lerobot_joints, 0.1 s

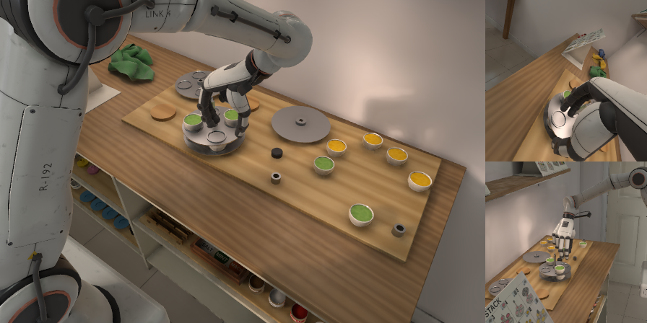R joints 8 24 95 16 83 -138, 598 59 976, 2 1 -100, 2 100 1, 60, tips 21 26 177, 34 108 178, 9 107 178, -14 57 94, -31 55 84. Torso joints 505. Base. Camera 55 -348 1514, 60 39 -70, 55 -83 1
{"j1.pos": 8.0, "j2.pos": 23.8, "j3.pos": 95.3, "j4.pos": 16.0, "j5.pos": 83.3, "j6.pos": -138.2, "grip.pos": 44, "thumb_x.pos": 21.3, "thumb_y.pos": 25.9, "thumb_z.pos": 176.8, "index_x.pos": 34.0, "index_y.pos": 107.6, "index_z.pos": 178.3, "middle_x.pos": 9.2, "middle_y.pos": 107.1, "middle_z.pos": 178.1, "ring_x.pos": -14.1, "ring_y.pos": 57.1, "ring_z.pos": 93.9, "little_x.pos": -30.6, "little_y.pos": 55.4, "little_z.pos": 84.2, "t1.pos": 505.0, "forward.pos": 0.0, "left.pos": 0.0, "turn_left.pos": 0.0}

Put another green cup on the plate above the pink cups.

{"j1.pos": 12.6, "j2.pos": 27.4, "j3.pos": 91.3, "j4.pos": 13.1, "j5.pos": 86.9, "j6.pos": -141.6, "grip.pos": 45, "thumb_x.pos": 21.3, "thumb_y.pos": 25.9, "thumb_z.pos": 176.8, "index_x.pos": 34.0, "index_y.pos": 107.6, "index_z.pos": 178.3, "middle_x.pos": 9.1, "middle_y.pos": 107.1, "middle_z.pos": 178.1, "ring_x.pos": -14.1, "ring_y.pos": 57.2, "ring_z.pos": 93.7, "little_x.pos": -30.3, "little_y.pos": 55.8, "little_z.pos": 84.1, "t1.pos": 505.1, "forward.pos": 0.0, "left.pos": 0.1, "turn_left.pos": 0.0}
